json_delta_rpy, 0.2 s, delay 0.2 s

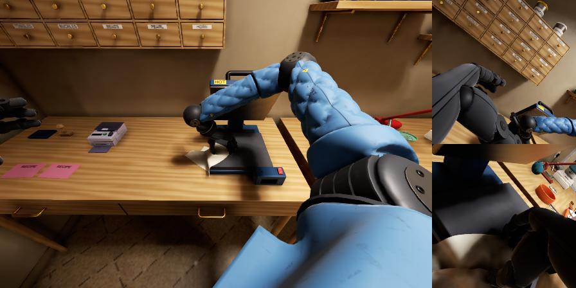R 484 -413 66, 0 0 -100, -39 -92 0, 51, tips 17 14 123, 27 83 123, 6 79 124, -15 75 121. L 521 35 366, -34 -93 -15, -91 37 -18, 96, tips 17 13 122, 29 -106 124, 6 -107 125, -18 -107 121. Camera 161 -60 502, 54 -54 -65, -70 -71 0

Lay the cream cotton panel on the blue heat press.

{"right": {"position": {"x": -2.6, "y": -2.6, "z": -0.1}, "grip": 0.31, "thumb": {"thumb_x": 1.0, "thumb_y": 16.4, "thumb_z": -2.4}, "index": {"index_x": -0.6, "index_y": -8.0, "index_z": -0.3}, "middle": {"middle_x": 0.0, "middle_y": -5.6, "middle_z": 0.0}, "ring": {"ring_x": -0.1, "ring_y": -0.3, "ring_z": 0.9}}}
